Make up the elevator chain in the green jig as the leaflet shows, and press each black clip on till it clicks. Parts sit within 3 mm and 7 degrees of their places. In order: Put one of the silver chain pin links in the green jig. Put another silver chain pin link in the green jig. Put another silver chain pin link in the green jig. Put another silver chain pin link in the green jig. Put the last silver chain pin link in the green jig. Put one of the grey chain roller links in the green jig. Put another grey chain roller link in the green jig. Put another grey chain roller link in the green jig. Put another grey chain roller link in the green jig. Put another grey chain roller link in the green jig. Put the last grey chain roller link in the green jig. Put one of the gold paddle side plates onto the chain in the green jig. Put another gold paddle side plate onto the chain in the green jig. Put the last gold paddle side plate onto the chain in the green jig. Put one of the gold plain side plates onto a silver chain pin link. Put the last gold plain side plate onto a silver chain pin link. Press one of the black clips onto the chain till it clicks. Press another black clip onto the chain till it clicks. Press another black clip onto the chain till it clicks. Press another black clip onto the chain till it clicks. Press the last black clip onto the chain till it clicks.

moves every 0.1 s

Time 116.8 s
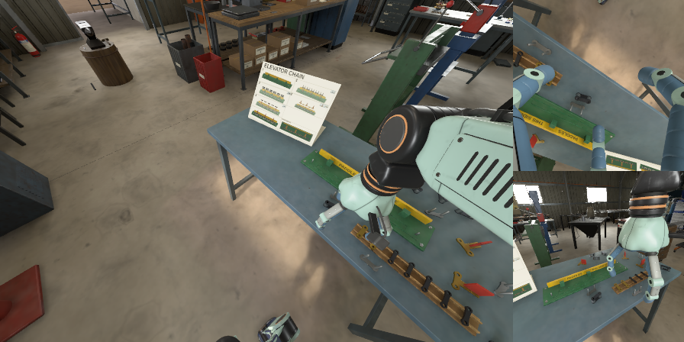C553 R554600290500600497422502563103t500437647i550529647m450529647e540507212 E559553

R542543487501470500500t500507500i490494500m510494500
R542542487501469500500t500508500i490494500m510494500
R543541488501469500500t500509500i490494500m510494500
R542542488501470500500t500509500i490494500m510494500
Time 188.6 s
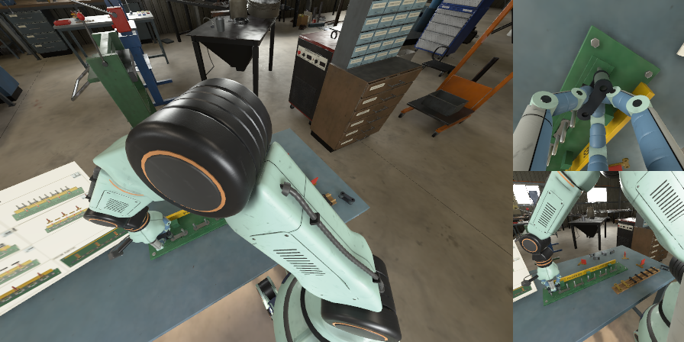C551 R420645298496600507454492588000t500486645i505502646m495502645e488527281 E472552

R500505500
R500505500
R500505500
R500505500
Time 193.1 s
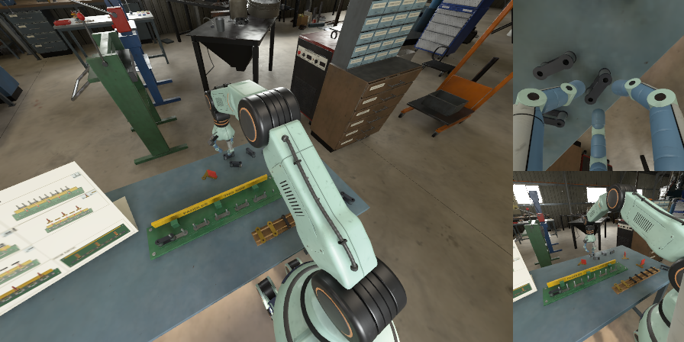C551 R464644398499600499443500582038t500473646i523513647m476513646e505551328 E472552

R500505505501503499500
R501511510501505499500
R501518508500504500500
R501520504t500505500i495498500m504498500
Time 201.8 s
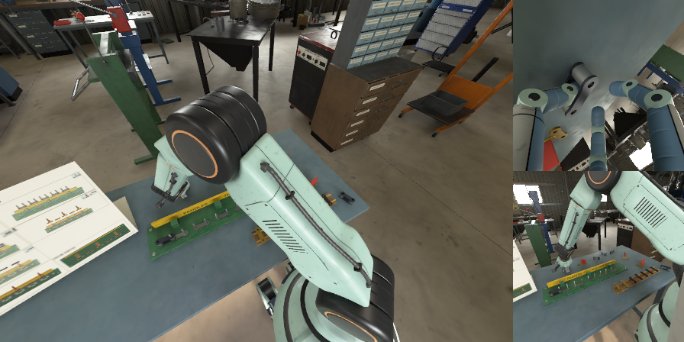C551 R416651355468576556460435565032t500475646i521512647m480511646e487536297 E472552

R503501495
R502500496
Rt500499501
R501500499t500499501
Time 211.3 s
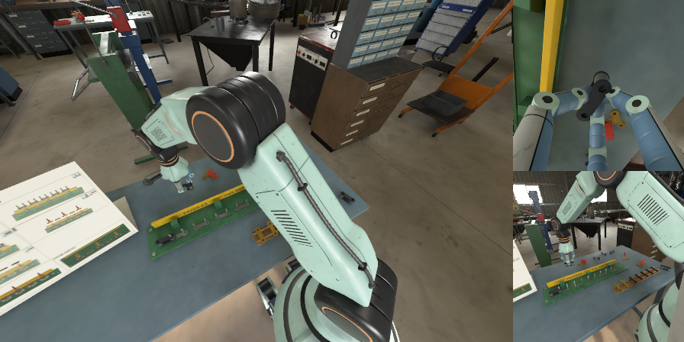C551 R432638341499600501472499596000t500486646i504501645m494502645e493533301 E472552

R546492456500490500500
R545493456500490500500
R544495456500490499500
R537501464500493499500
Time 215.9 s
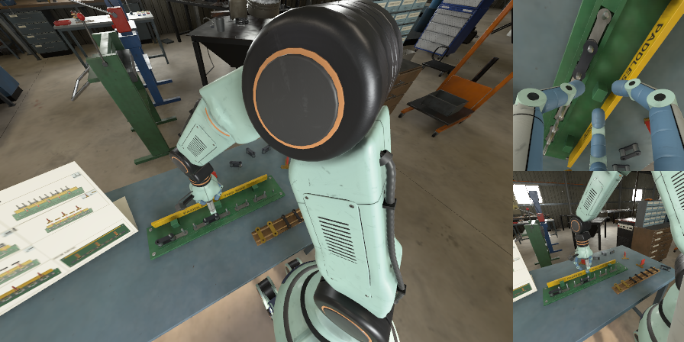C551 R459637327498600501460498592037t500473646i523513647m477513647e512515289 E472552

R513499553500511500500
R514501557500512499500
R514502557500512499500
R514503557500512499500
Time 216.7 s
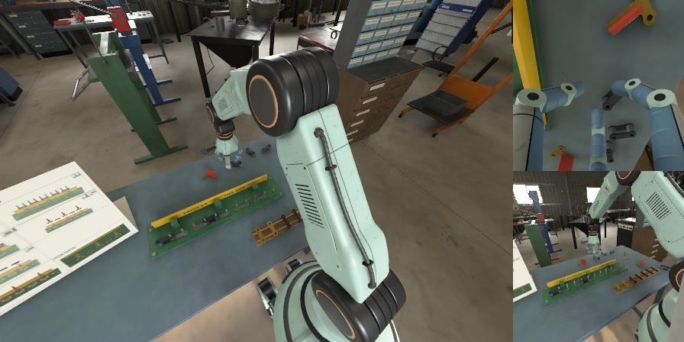C551 R471639377500600499494501600037t500473646i523513647m477513647e511530312 E472552

R510510541501507500500
R506511525501504500500
R503510511501502500500
R500505503501501500500
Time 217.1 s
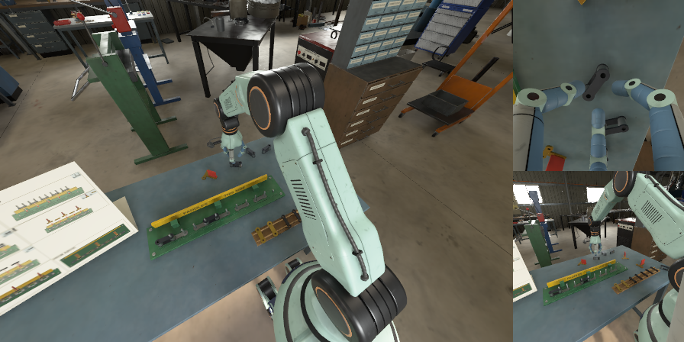C551 R474644386500600500500500600037t500473646i523513647m477513647e511537320 E472552

hold
R500500500
hold
R500501500
R502506501500502500500
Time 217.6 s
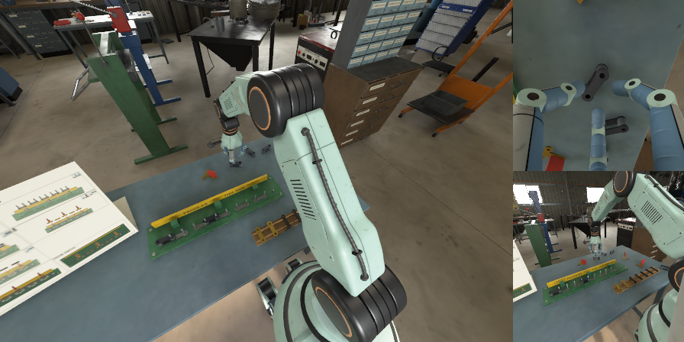C551 R474644387500600500501500600037t500473646i523513647m477513647e510538321 E472552

R504512502500504500500
R503517502
R501520501t500505500i495497500m504498500
R500516500
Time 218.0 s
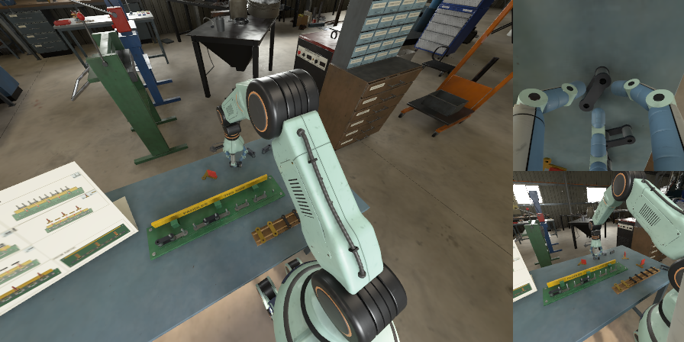C551 R475652387500600500504500600033t500476646i521512647m478512647e510541323 E472552

R500510500t500505500i495497500m504498500
R500505500t500505500i495497500m504498500
Rt500505500i495497500m504498500
Rt500505500i495497500m504497500
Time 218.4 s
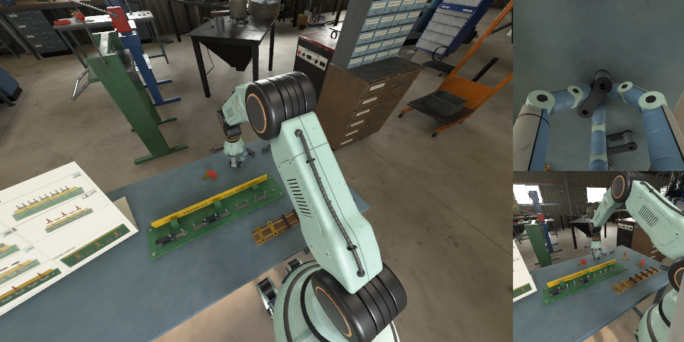C551 R475654387500600500504500600021t500481647i515509647m483510647e509542324 E472552

Rt500505500i495497500m504497500
R500500500t500499500i495497500m505497500
Ri495496500m505497500
Ri494496499m505497499
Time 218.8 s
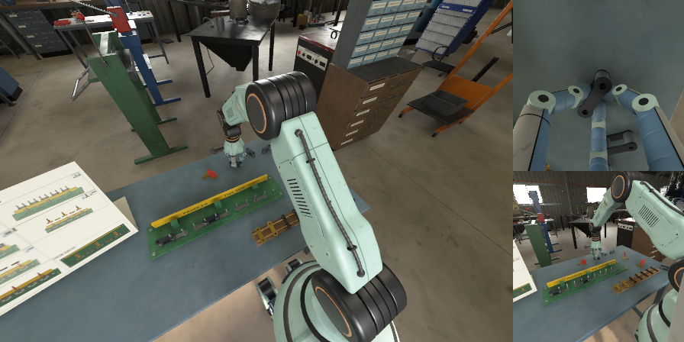C551 R475654387500600500504500600014t500481647i510506648m488507647e509542324 E472552

Ri494496499m505497500
Ri495497499m505497500
Rm504497500
Rm505497500
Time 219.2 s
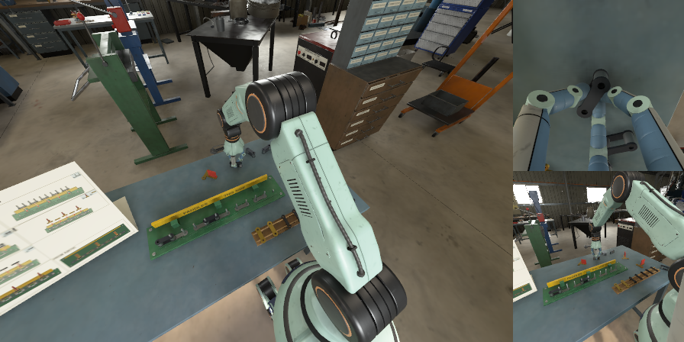C551 R475654387500600500504500600008t500480647i506504647m492504648e509542324 E472552

R500499500t500507497i492495495m508495495
R500494500t500513494i484491489m515492489
R500488500t500517492i479488484m520489484
R500480500m519490486
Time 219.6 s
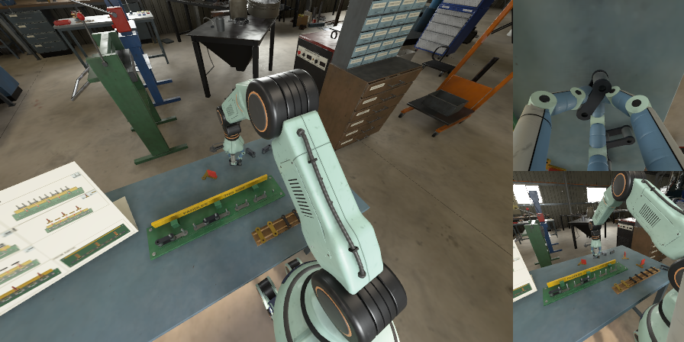C551 R475650387500600500504500600001t500486645i505501646m495502645e510541323 E472552

R500475500
R500477500
R500483499
R500491500
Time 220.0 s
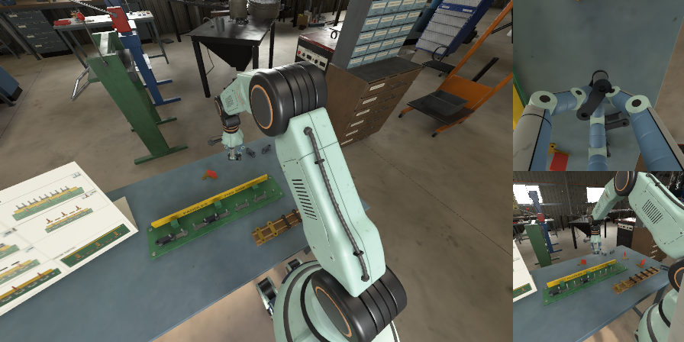C551 R475641387500600500504500600000t500486645i505501646m494501645e511537320 E472552

R500497500
hold
hold
R505498486500497500500
R511496471501494500500
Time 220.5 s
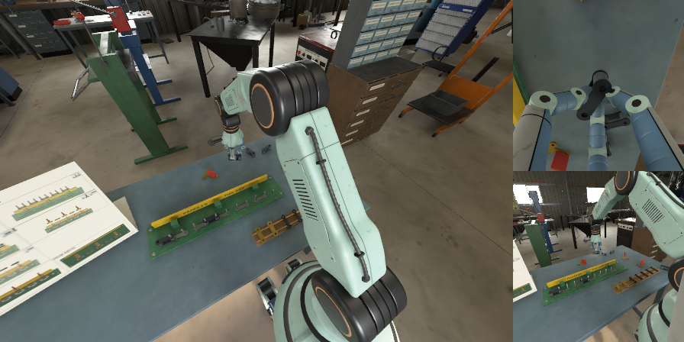C551 R475641386500600500503500600000t500486645i505501646m494502645e512535318 E472552

R516492457502489501500
R519492448503485501500
R521492444503483500500
R521491442503482500500
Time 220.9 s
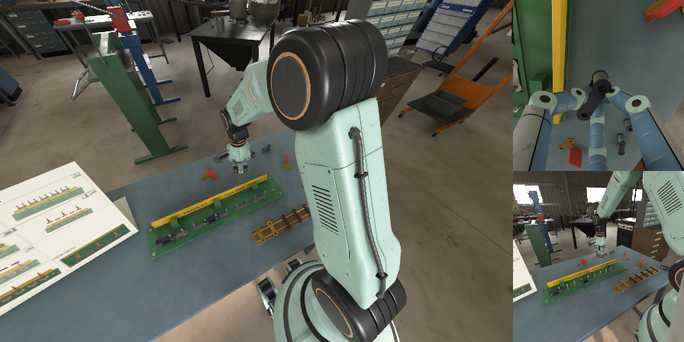C551 R483638363498600505481495598000t500486645i505501646m494501645e519520303 E472552

R521493443502483500500
R520495445502484500500
R516502457501488500500
R511508470501492499500
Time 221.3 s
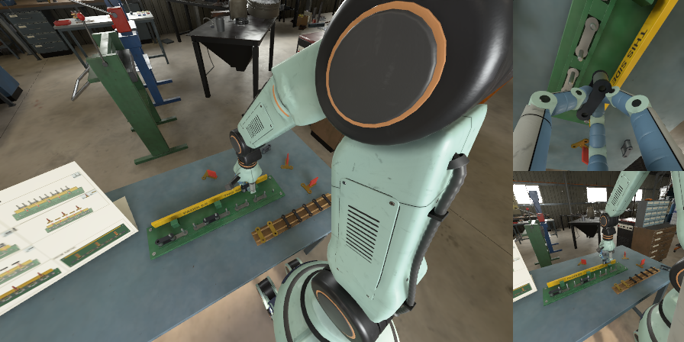C551 R492636341496600508459491591000t500486645i505501646m494501645e528510287 E472552

R506511484500496499500
R502510495
R500506500
R500502500
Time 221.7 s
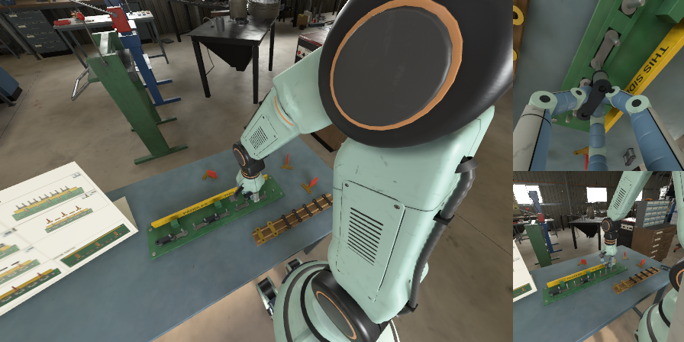C551 R493640336496600508456491589000t500486645i505501646m494501645e528510286 E472552

hold
hold
R500500500500499500500
R500502500
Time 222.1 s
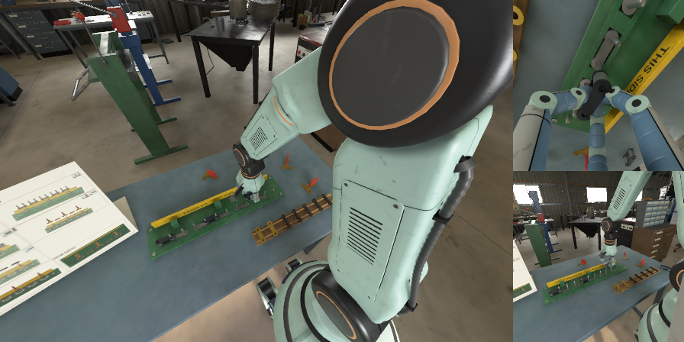C551 R493640336496600508455491589000t500486645i505501646m494501645e527510287 E472552

R500503500
R500504500
R500505500
R500505500
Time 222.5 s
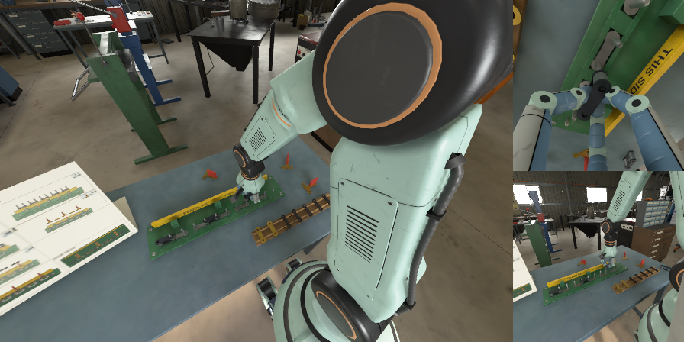C551 R493642336496600508455491589000t500486645i505501646m494501645e527511288 E472552

R500505500
R500505500
R500505500
R500505500
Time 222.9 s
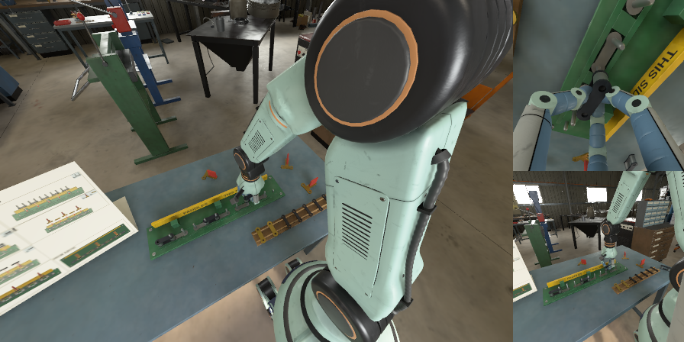C551 R493645336496600508455491589000t500486645i505501646m494501645e525512290 E472552

R500505500
R500505500
R500505500
R500505500
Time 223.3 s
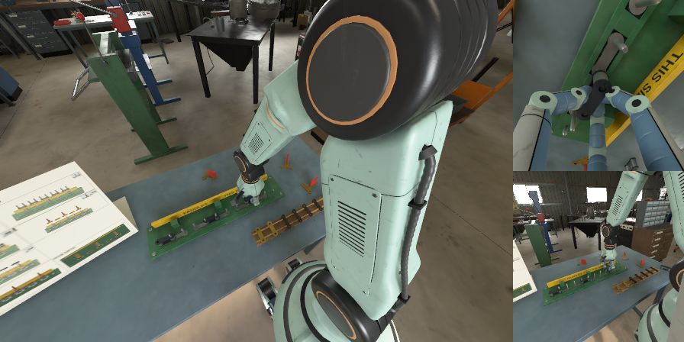C551 R493647336496600508455491589000t500486645i505501646m494501645e524512291 E472552

R500505500
R500505500
R500505500
R500505500
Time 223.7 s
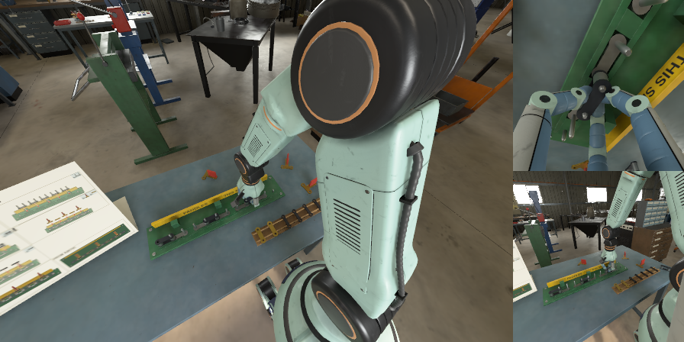C551 R493649336496600508455491589000t500486645i505501646m494501645e523513293 E472552

R500505500i481491486m518491487
Rt500506497i489496492m510496492
Rt500496500i505505499m494505499
Rt500488502i517512501m484511501
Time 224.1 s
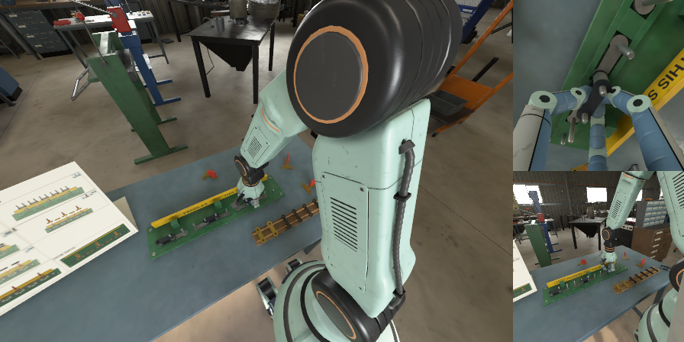C551 R493651336496600508455491589003t500485644i506502645m493503645e522514294 E472552

Rt500487503i518511502m483510502
Rt500489502
Rt500496501
Rt500500499
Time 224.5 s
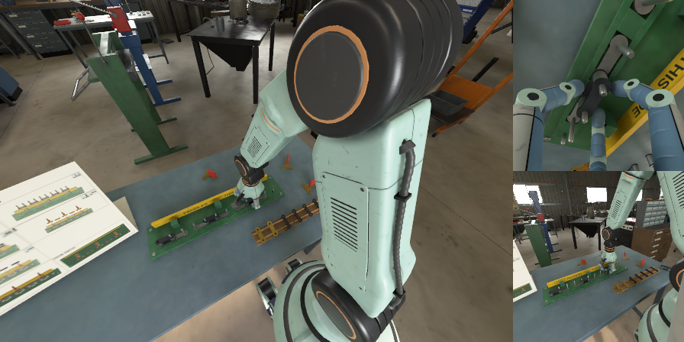C551 R493651336496600508455491589038t500472647i523513647m477513647e522514294 E472552

Rt500501500
Rt500501500
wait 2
R500490500
R500480500
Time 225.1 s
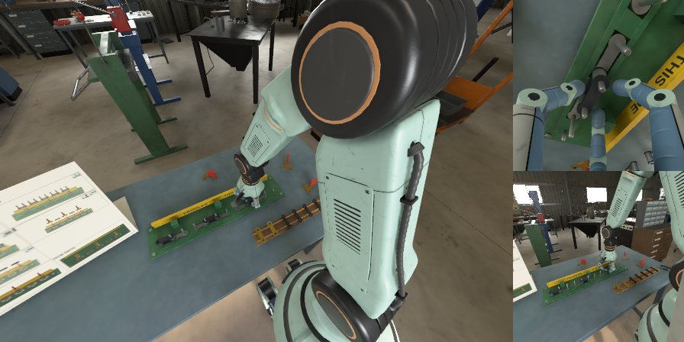C551 R493648336496600508455491589038t500473647i523513647m476513647e523513292 E472552

R501475504
R502476511500499500500
R505482525499498499500
R508489540499497499500
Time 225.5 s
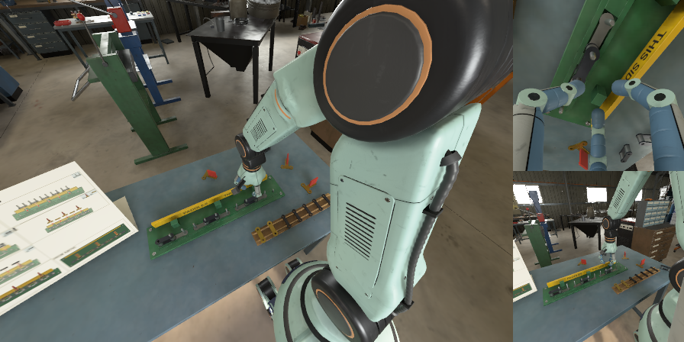C551 R495638344497600508453492588038t500473647i523513647m476513647e527511289 E472552

R511495552498497499500
R513499559498496499500
R513501560499495499500
R513501560499495498500
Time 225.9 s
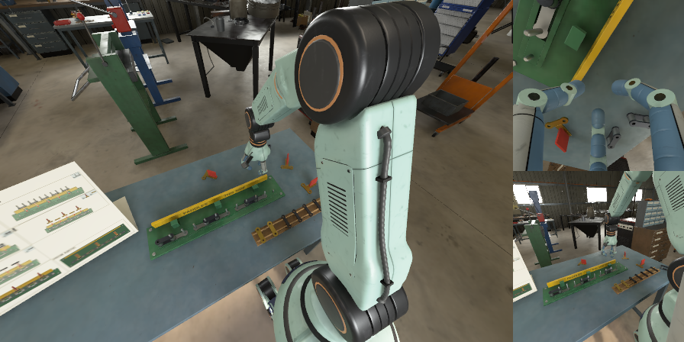C551 R500638370497600504447495585038t500473647i523513647m476513647e526518302 E472552

R513502561499495498500
R512502560499496499500
R512502560499496499500
R512503558500496499500
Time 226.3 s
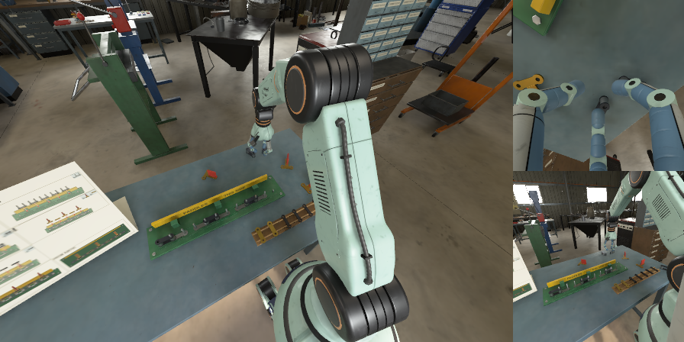C551 R506639396499600501442499581038t500473647i523513647m476513647e525531320 E472552

R511507554500496499500
R509510544500497499500
R506511529
R502509514501499500500
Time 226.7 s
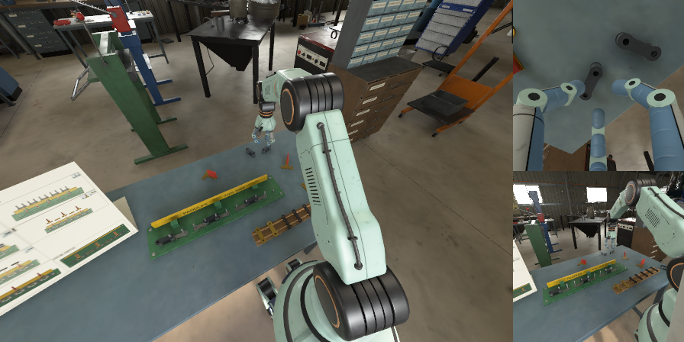C552 R509643412500600500439500579038t500473647i523513647m476513647e526546333 E472552

R501505504
hold
R500500500
hold
R500501500500499500500
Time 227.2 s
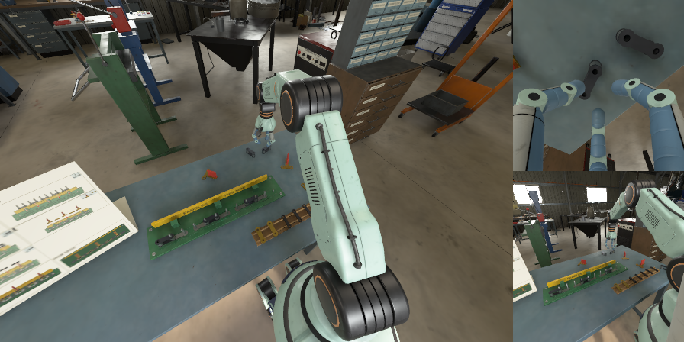C551 R510644413500600500438500579038t500473647i523513647m476513647e526547334 E472552

R503505499500495500500
R505511498500492500500
R504517499500494500500
R502520499t500506500i495497500m505498500
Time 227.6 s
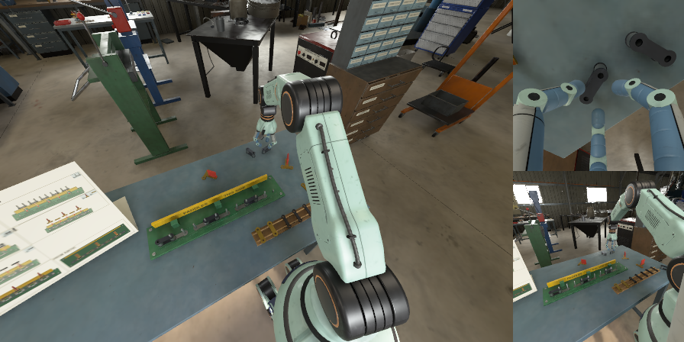C551 R511647412500600500432500574038t500473647i523513647m476513647e526548335 E472552

R501517499
R500511500t500506500i495497500m505498500
Rt500506500i495497500m505497500
Rt500506500i495497500m505497500
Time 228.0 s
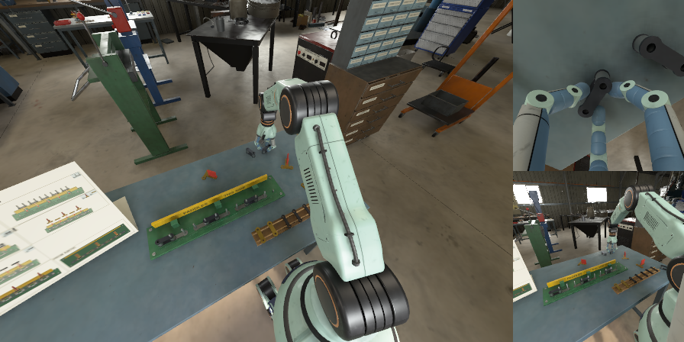C551 R511653412500600500432500573025t500480647i518510647m482511647e526551336 E472552

R500500500t500506500i495497500m505497500
Rt500500499i494497499m505497499
Ri494497499m505497499
Ri495497500m505497500
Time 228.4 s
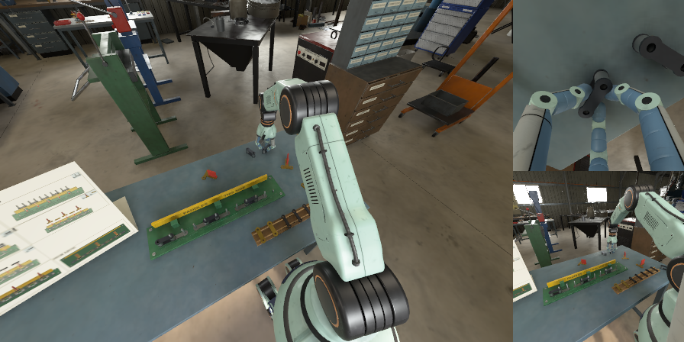C551 R511654412500600500432500573014t500482647i511507647m488508646e526551336 E472552

Ri496497500m504497500
Ri496497500m504497500
Ri495497499m504497500
Ri495497499m505497500
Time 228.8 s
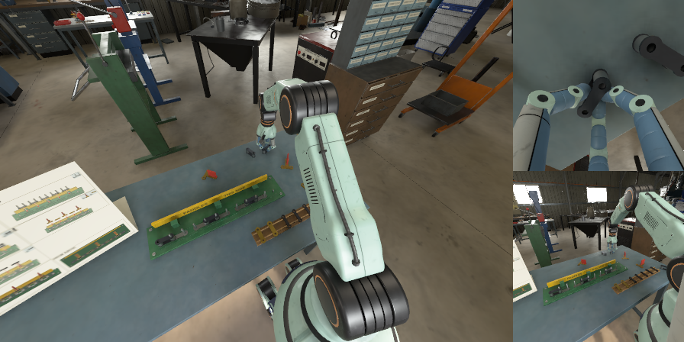C551 R511654412500600500432500573008t500481647i507504647m492505647e526551336 E472552

Ri498499499m501499499
R500499500t500507497i492495494m508495494
R500494500t500513495i484491489m515491489
R500488500t500516492i480489485m520489485
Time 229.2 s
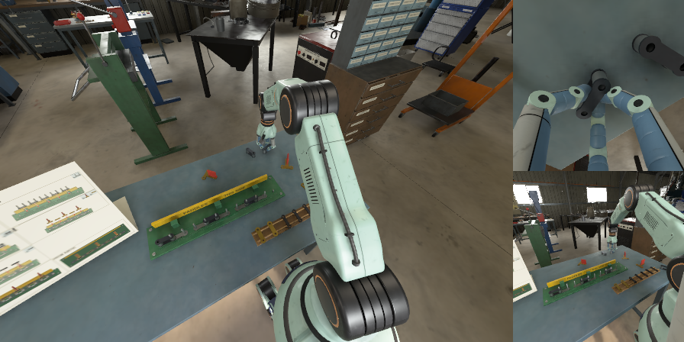C551 R511653412500600500432500573003t500484645i505502646m494502646e526550336 E472552

R500480500
R500474500m519491487
R500477500
R500484500i481490487
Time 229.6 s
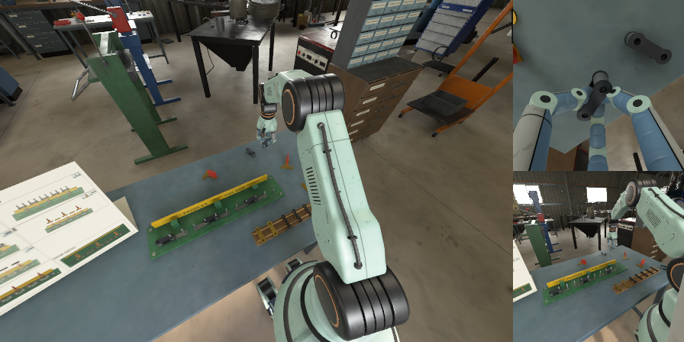C551 R511643412500600500432500573000t500487644i505502645m494502645e527546334 E472552

R500491500
hold
hold
hold
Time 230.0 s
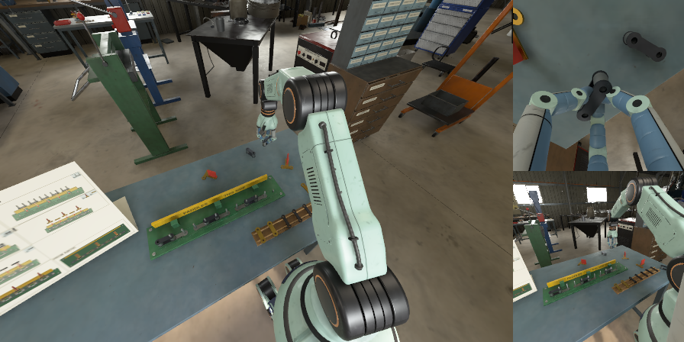C551 R511641412500600500432500573000t500487644i505502645m494502645e527545333 E472552

R500498486500501500500
R500496469501503500500
R500494454502505501500
R501493444502506502500
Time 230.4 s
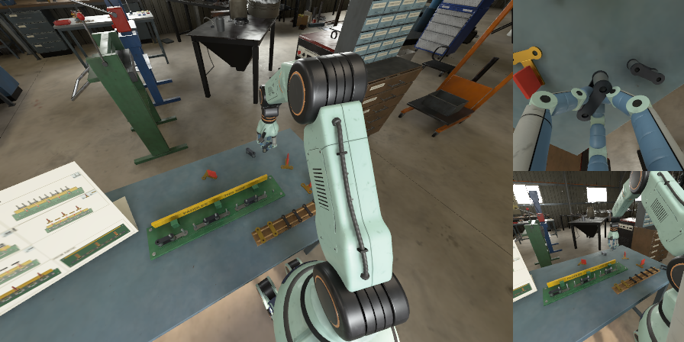C551 R511639397499600503436497577000t500487644i505502645m494502645e527535325 E472552

R501493440502507502500
R500493439502508502500
R500493439502508502500
R501493440502508502500
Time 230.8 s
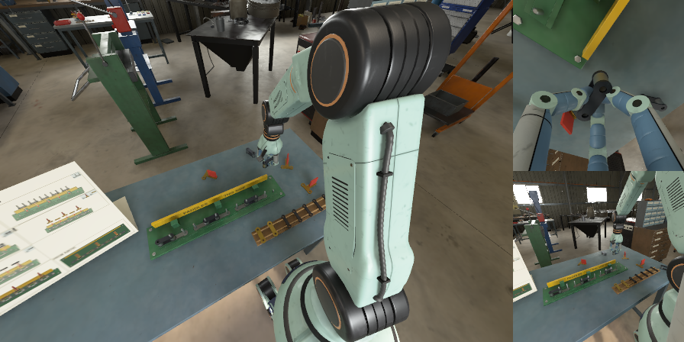C551 R511636371496600508445491583000t500487644i505502645m494502645e530518305 E472552

R501495440502507502500
R500498442501507502500
R500503453500505501500
R500509468500503501500
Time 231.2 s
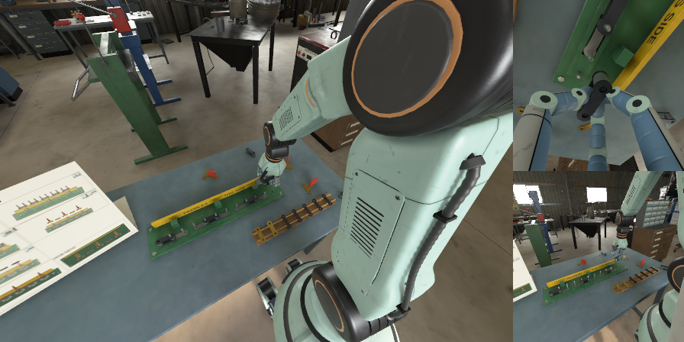C551 R511637349494599511453487588000t500487644i505501645m494502645e533509288 E472552

R500512484
R500510495
R500506500
hold
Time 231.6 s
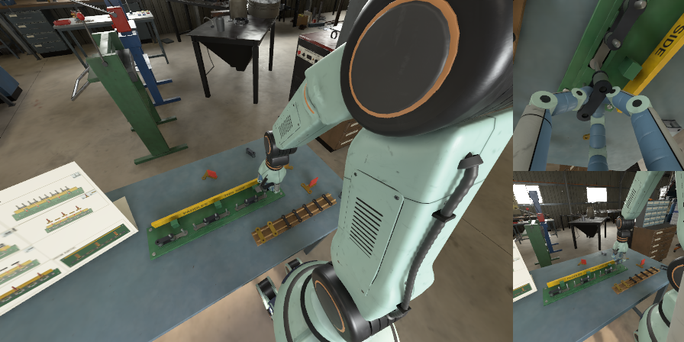C551 R511640346494599511454488588000t500487644i505501645m494502645e533510288 E472552

hold
hold
R500501500
R500502499
R500504499501500500500
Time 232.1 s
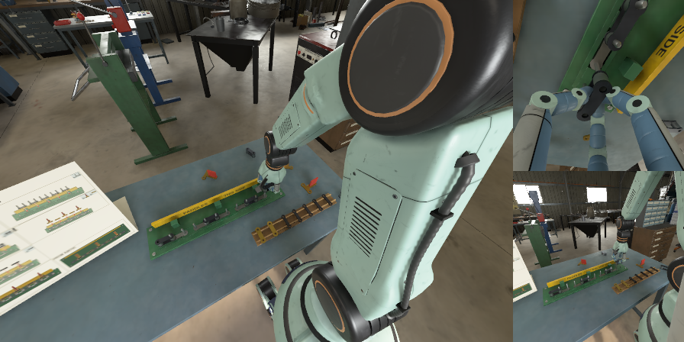C551 R511641346494599511454488588000t500487644i505501645m494502645e532510288 E472552

R500505500
R500505500
R500505500
R500505500
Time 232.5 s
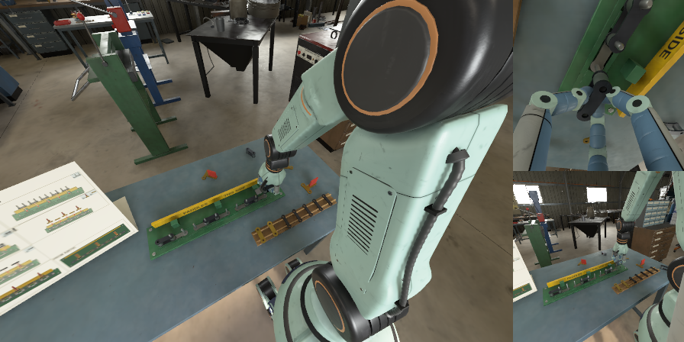C551 R511643346494599512454487588000t500487644i505501645m494502645e532510290 E472552

R500505500
R500505500
R500505500
R500505500
